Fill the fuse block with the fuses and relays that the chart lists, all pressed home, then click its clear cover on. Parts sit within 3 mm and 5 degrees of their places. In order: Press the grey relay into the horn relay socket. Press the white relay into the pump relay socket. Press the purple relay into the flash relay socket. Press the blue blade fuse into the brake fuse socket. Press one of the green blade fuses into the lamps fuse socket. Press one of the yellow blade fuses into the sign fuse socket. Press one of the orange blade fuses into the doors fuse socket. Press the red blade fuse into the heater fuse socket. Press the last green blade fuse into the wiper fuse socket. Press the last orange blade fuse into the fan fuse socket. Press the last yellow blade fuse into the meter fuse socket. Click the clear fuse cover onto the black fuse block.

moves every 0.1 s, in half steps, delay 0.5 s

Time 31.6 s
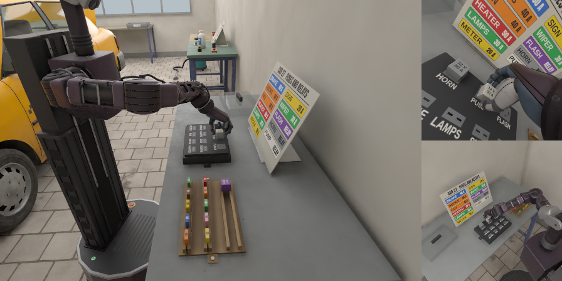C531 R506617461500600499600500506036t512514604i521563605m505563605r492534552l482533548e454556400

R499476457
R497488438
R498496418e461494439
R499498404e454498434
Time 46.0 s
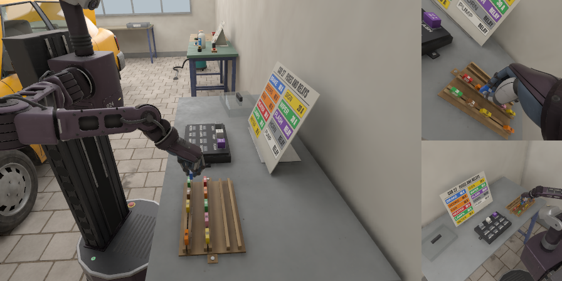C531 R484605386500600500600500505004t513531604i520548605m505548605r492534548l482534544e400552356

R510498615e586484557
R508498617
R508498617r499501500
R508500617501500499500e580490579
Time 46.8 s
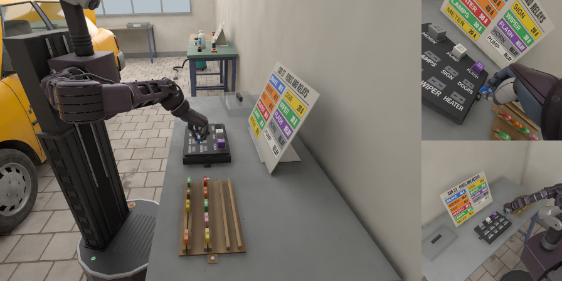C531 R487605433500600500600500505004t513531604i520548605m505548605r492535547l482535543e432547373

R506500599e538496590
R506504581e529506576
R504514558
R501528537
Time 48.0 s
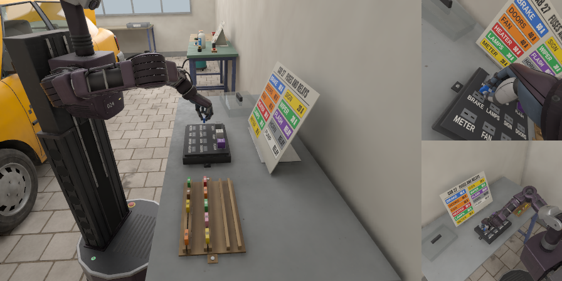C531 R490612482500600500600500505004t513531604i520548605m505548605r491536547l482535543e457545417

R497508500
R497514500
R497516500
R499512501
R499506501
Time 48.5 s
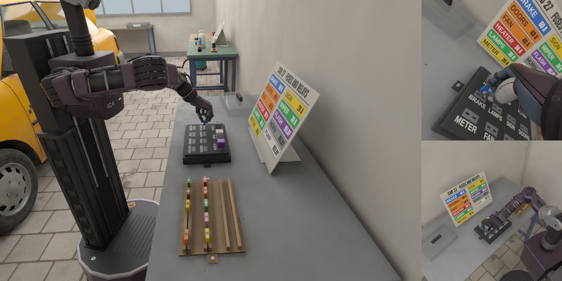C531 R490613481500600500600500505004t513531604i520548605m505548605r491536547l482535543e457546416

hold
hold
R499504501t504524489i498488495m499488494r500500501l500500501
R496504501t506537477i496480490m499482489
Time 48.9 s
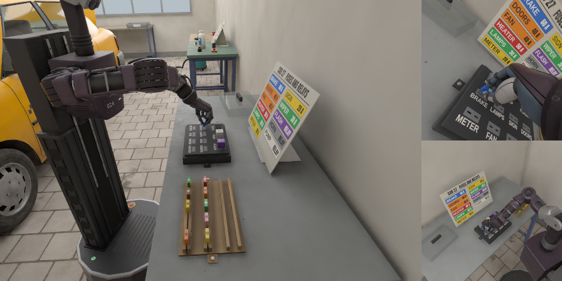C531 R490615481500600500600500505004t512531604i520548605m505548605r491536547l482535543e458547416

R496508501t508542470i495477487m499478486
R499514501r500500499
R499520501l501500499
R497524503
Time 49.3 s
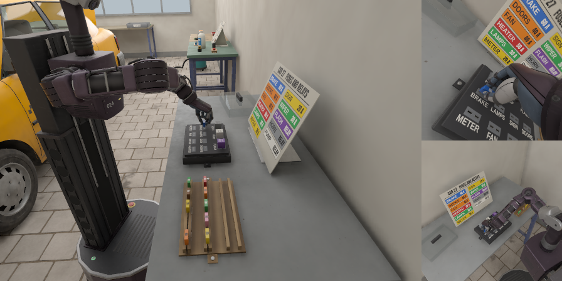C531 R490616481501600500600499505004t512531604i520548605m505548605r491536547l482535543e458547416

R497526503
R499532501e504512510
Re503510506
R499522501
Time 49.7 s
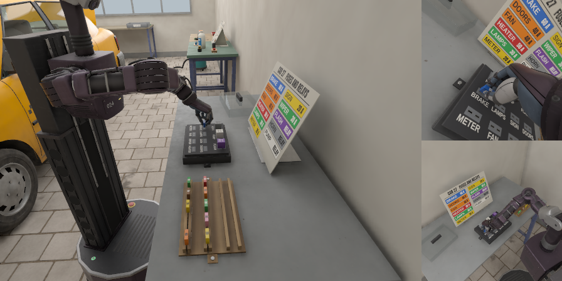C531 R490617481501600500600499505002t513533604i520547605m505547605r491536548l481535544e458548416

hold
hold
R499508501t505533481i496483492m499483491
R499498501t501513496i499494498m500494498
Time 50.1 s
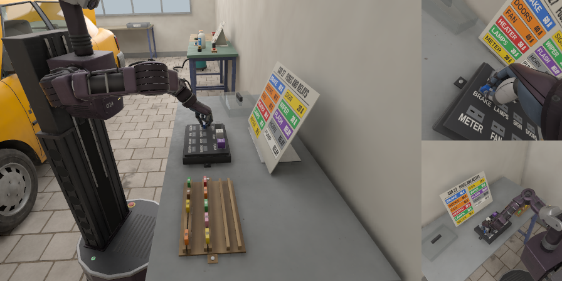C531 R490618481502600501600498505002t512532604i520547605m505547604r491536547l482535543e458549417

R499496501t500499500i499501500m500501500
R497494503t500497500i498503500m500503500
Rt500496499i500505499m500505499
Rt500495500i500506500m500505500r500500503l500500502
Rr500499503l500499503
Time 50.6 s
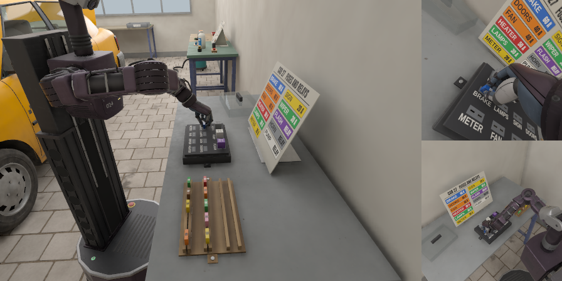C531 R489618481501600501600499505002t513532604i521547605m505547605r491536547l482535543e458549417

Ri499501501m500501501r500498506l501498505
Rr500500504l500499503
R499494501t500498500i500501500m500502500r500500503l500500503
R499484501r500500502l500500501
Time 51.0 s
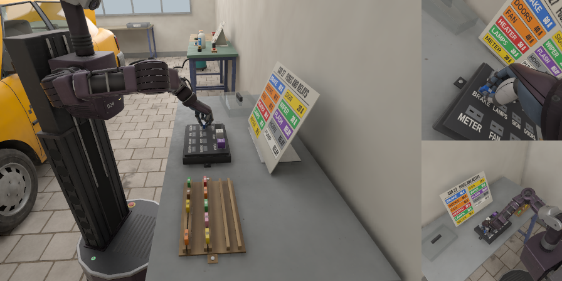C531 R489618481500600500600500505009t513529604i520550605m505550605r491536547l482535543e458548417

R499472496r500500502l500500501
R498462489l500500501
R496462471r500500501
R491474451
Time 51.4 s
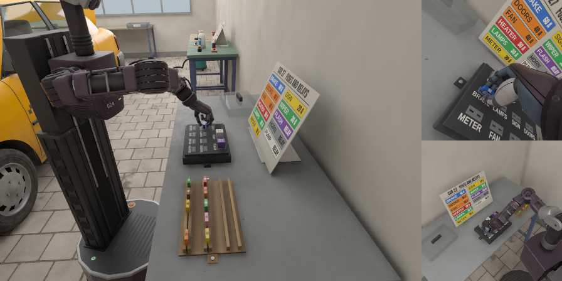C531 R489617481500600500600500505016t513525604i520554606m505554605r491534553l482533547e458548417

R489486429e473482435
R486496410e464486422
R485498397e454492410
R484500390e444498405
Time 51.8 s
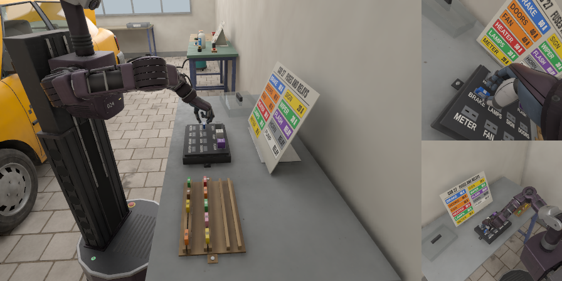C531 R489612479500600500600500505020t512523604i520556605m505556605r492534555l482533549e456544413

R483500386499502501500
R483500389
R484500390
R484500390e415504421
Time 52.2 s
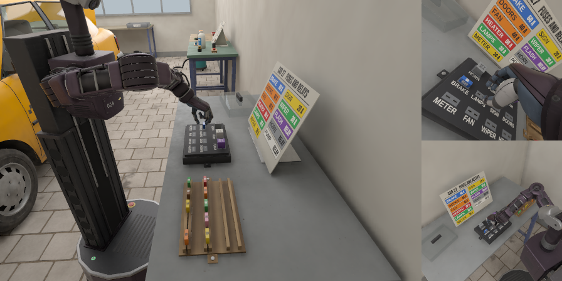C531 R488609466501600500600499505020t512523604i520556605m505556605r492534555l482534549e452541402

R484508390e413508431
R483520389e411516438
R484532390e416528446
R486536392e419542452
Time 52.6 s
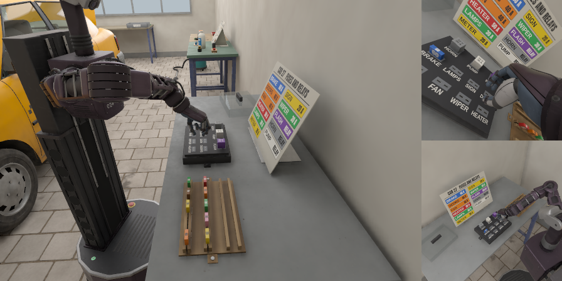C531 R485609441500600500600500504020t512523604i520556605m505556605r492534555l482534549e435542378

R486532404e428542462
R487520420
R492508443
R495500464
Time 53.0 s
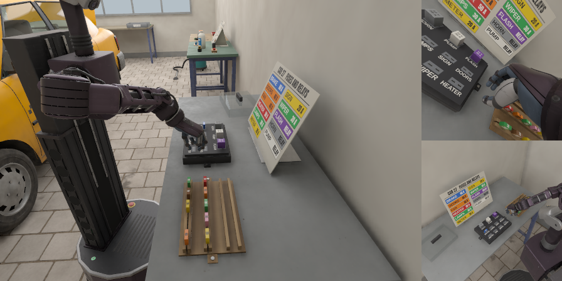C531 R482612418500600500600500504020t512523604i520556605m505556605r492534555l482534549e418545364

R498500483e485512495
R499500493e487514495
Re496510498
hold
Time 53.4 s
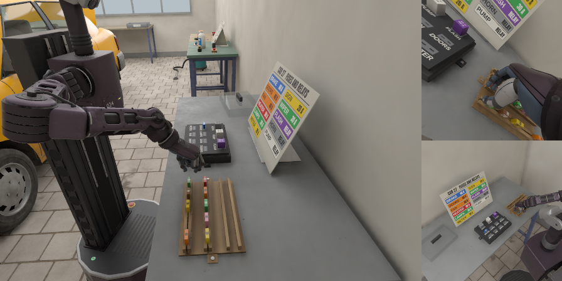C531 R480617399500600500600500504020t512523604i520556605m505556605r492534555l482534549e406551358

R500498503
hold
hold
R501508501
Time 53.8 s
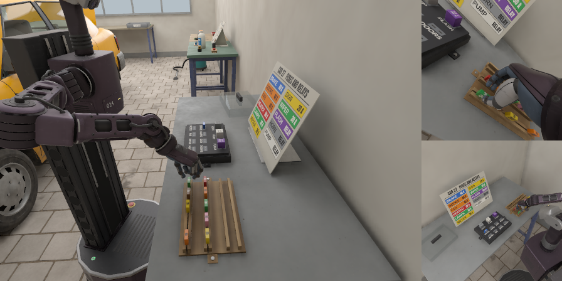C531 R480617395500600500600500504020t512523604i520556605m505556605r492534555l482534549e403553357

R501518501
R500524503
R500524503500498500500t500504500i500495500m500495500l501499501
R500516503
R499508501t500504500i500494500m500495500
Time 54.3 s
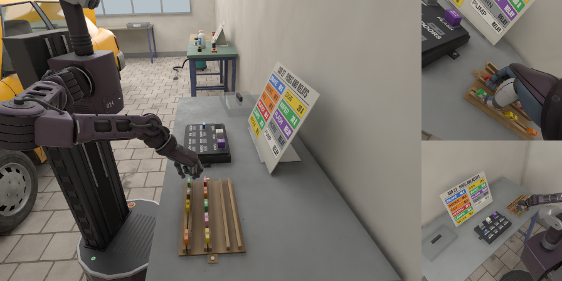C531 R480617395500600500600500504020t512523604i520556605m505556605r492534555l482534549e404553357

Rt500504500i500494500m500495500
Rt500504500i500494500m500495500
Rt500504500i500494500m500495500
Rt501500500i500498500m500499500
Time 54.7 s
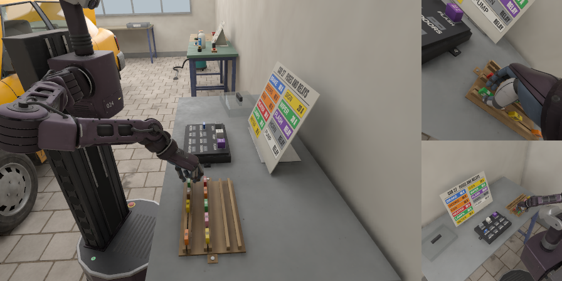C531 R480622395500600500600500505016t513525604i520553606m505554605r492534555l482533550e405555357

Rt501506498i499497498m500498498l500500499
Rt501511496i498495497m500496497r500500498l500500498
Rt501515495i498493497m499494497
R500494503r500500498l501500498
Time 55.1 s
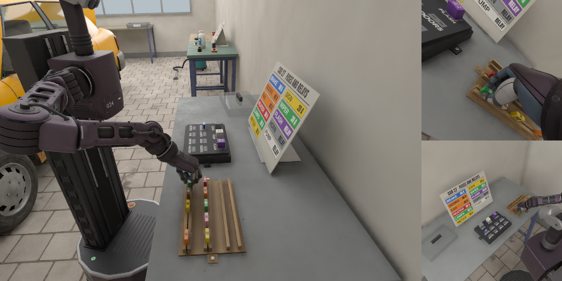C531 R480623395500600500600500505007t513528605i520547606m505548606r492534555l482533550e405555357

R500482503t501513496r500500498l501501498
R501466510r500500498
R503450521r500500498l500500498
R505440538
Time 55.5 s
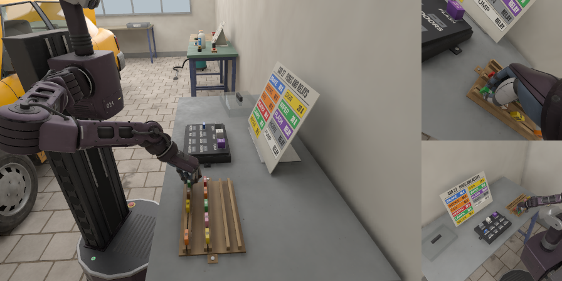C531 R480623395500600500600500505005t513529604i520546605m506548605r492534555l482533549e405555357

R508438557r500500498l500500498
R513448577e550466522
R516462596e571466533
R517478606r500501498l500501498e580472541
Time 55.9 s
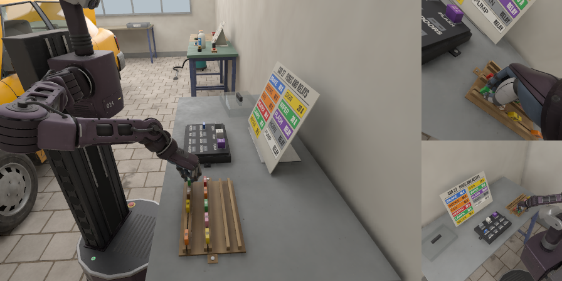C531 R480619395500600500600500505005t512530604i520546606m505547605r492534552l483533547e404554357

R518490613e588480550
R518498613e591486558
R517500611e586490562
R517498611r500501499l500501500e584492572
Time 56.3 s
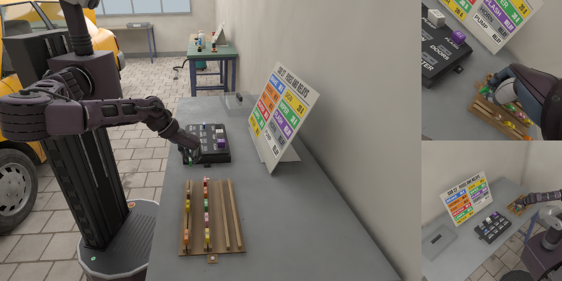C531 R482607408500600500600500505004t512530604i520546606m505547605r492534550l482533545e413547362

R517498611e580496579
R517500608e572496583
R516500604e564500585
R514502593e551494580
